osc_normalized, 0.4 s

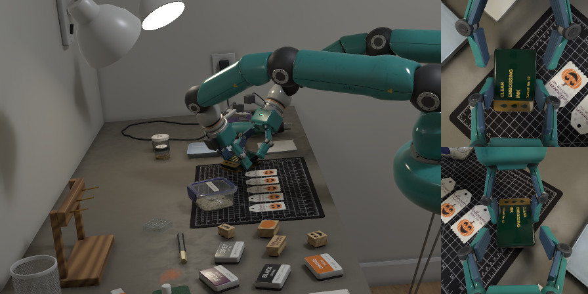R 629 200 785, 6 72 -70, 100 -8 0, 81. L 634 241 768, -3 -50 -87, -100 8 -1, 63. Camera -741 1601 1383, 70 -66 -28, -70 -71 -9

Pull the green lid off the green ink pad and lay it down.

[0.000, 0.000, 0.000, 0.000, 0.000, 0.000, -0.05, 0.000, 0.000, 0.000, 0.000, 0.000, 0.000, -0.24]
